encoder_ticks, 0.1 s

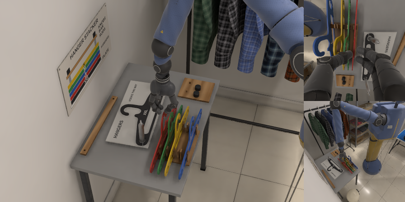R joints 6 117 -66 117 -27 2 159, 262 -784 1014, 0 0 -100, 52 -85 0, 8, tips 0 -16 176, 15 14 178, -15 14 178. Torso joints 928. Base. Camera 1211 302 2504, -45 -55 -71, -75 66 -3
2113,3375,1294,3378,1742,2073,3855,8,0,-16,176,15,14,178,-15,14,178,928,0,0,2048

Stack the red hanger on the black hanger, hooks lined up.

2114,3370,1290,3372,1748,2078,3851,8,0,-16,176,15,14,178,-15,14,178,928,0,0,2048
